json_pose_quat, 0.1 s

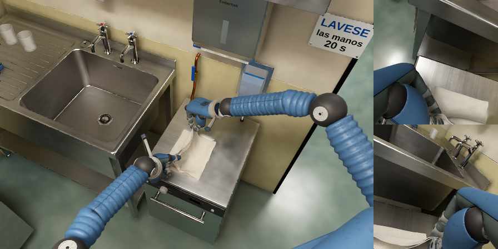R 869 45 103, 6 3 -100, 92 38 7, 0, tips 27 63 199, 32 87 201, 11 72 101, -19 69 90. L 724 204 92, 25 -85 -47, -23 -52 82, 0, tips 26 -61 198, 30 -86 200, 11 -72 101, -19 -70 90. Camera 28 428 1335, 56 -23 -80, -35 -94 2
{"right": {"position": [0.869, 0.045, 0.103], "rotation": [0.018, 0.556, 0.831, 0.030], "gripper": 0.000, "thumb": [0.027, 0.063, 0.199], "index": [0.032, 0.087, 0.201], "middle": [0.011, 0.072, 0.101], "ring": [-0.019, 0.069, 0.090]}, "left": {"position": [0.724, 0.204, 0.092], "rotation": [0.488, 0.855, -0.039, 0.170], "gripper": 0.000, "thumb": [0.026, -0.061, 0.198], "index": [0.030, -0.086, 0.200], "middle": [0.011, -0.072, 0.101], "ring": [-0.019, -0.070, 0.090]}}

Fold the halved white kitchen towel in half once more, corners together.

{"right": {"position": [0.872, 0.046, 0.100], "rotation": [0.016, 0.560, 0.828, 0.027], "thumb": [0.028, 0.087, 0.190], "index": [0.035, 0.060, 0.191], "middle": [0.011, 0.071, 0.102], "ring": [-0.019, 0.068, 0.090]}, "left": {"position": [0.726, 0.206, 0.090], "rotation": [0.486, 0.857, -0.031, 0.167], "thumb": [0.027, -0.070, 0.195], "index": [0.032, -0.079, 0.197], "ring": [-0.019, -0.069, 0.090]}}
